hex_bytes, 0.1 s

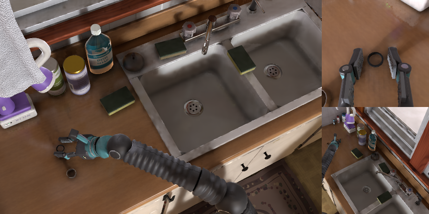R -273 1222 450, -87 47 15, 17 0 99, 41. Camera 1407, 5 89 45, 100 -5 0

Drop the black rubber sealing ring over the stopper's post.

80080080080080080093E
